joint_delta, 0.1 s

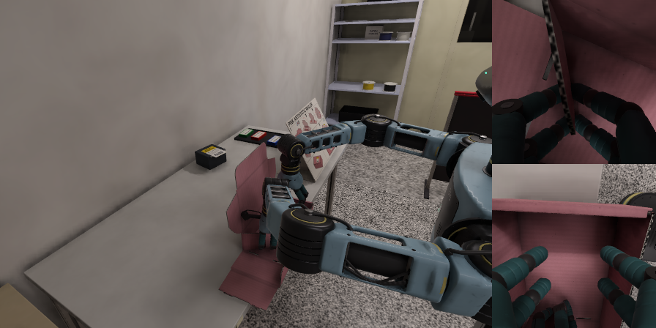R joints 92 16 -93 73 -87 89 47, 531 -49 913, 0 0 -100, -99 -17 0, 50, tips 19 -33 131, 19 33 131, -19 33 131, -19 -33 131. L joints 96 22 -111 81 -88 71 -3, 540 93 839, 11 5 -99, 47 -88 1, 0, tips 19 2 128, 19 -10 128, -19 -5 129, -19 5 129. Torso joints 639. Base. Camera 201 662 1501, 51 -72 -48, -83 -56 -5

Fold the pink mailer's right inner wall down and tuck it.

R441472470467465438532502t500499500i500501500m500501500r500498500 L484493492484494490491500t500485491i500525486m500528481r500471481 T499 B500500500
